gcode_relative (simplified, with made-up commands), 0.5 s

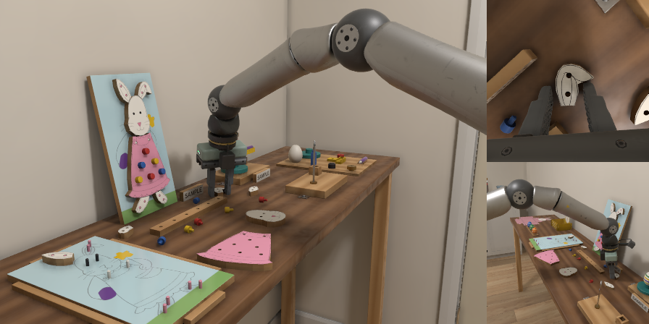R 739 -224 816, 17 -12 -98, -58 -81 0, 32. Camera 160 632 1129, 50 -84 -23, -86 -51 -1

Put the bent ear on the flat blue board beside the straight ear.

G91 G1 X-1.3 Y3.7 Z7.6 A0.0 B0.0 C0.0 S0.0
